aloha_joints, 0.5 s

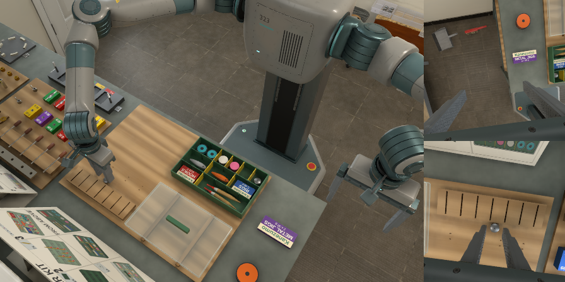R joints 98 35 -114 79 -80 72 -140, 707 -271 46, 0 0 -100, 1 -100 0, 36. L joints 105 70 -83 113 -77 107 -134, 494 422 259, 0 0 -100, 0 -100 0, 128. Torso joints 652. Base. Camera 975 352 1053, -46 -34 -82, -57 82 -1
[1.825, 1.213, -1.450, 1.977, -1.341, 1.861, -2.338, 1.00, 1.706, 0.606, -1.986, 1.372, -1.392, 1.263, -2.437, 0.28, 0.652, 0.000, 0.000, 0.000]

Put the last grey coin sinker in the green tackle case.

[1.825, 1.213, -1.450, 1.978, -1.341, 1.861, -2.338, 1.00, 1.672, 0.600, -1.989, 1.356, -1.409, 1.237, -2.441, 0.28, 0.652, 0.000, 0.000, 0.000]
